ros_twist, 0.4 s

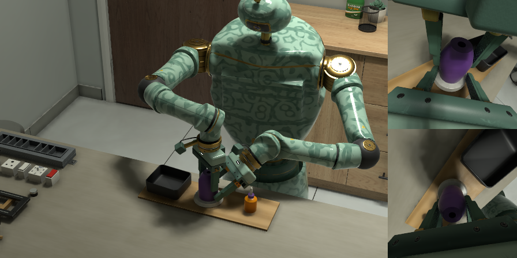R 618 -61 74, 1 0 -100, -69 -72 0, 56. L 607 -49 37, 50 -66 -56, -80 -60 0, 64. Camera 2053 339 1210, -80 -25 -54, -29 96 -1

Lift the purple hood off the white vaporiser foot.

right_twist: {linear: {x: 0.001, y: 0.000, z: 0.035}, angular: {x: 0.00, y: 0.00, z: 0.00}}
right_gripper: {position: 0.044}
left_twist: {linear: {x: 0.000, y: 0.000, z: 0.000}, angular: {x: 0.00, y: 0.00, z: 0.00}}
left_gripper: {position: 0.064}
